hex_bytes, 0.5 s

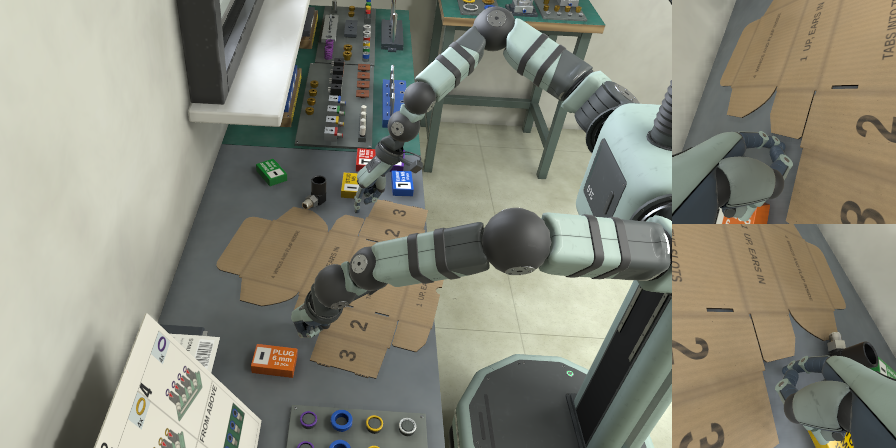R 126 912 1139, 25 97 5, -95 26 -18, 0, tips 27 65 79, 24 92 102, 5 34 54, -8 32 50. L -2 914 720, 19 97 -18, 68 -26 -69, 0, tips 27 -66 79, 24 -92 102, 4 -34 54, -8 -31 50. Base. Camera 936, 2 66 76, 100 -3 0

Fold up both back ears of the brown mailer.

805804804800800800FFF80080080080080080080080080080080080080480C7F5800800800FFF800800800800800800800800800800800800800800800
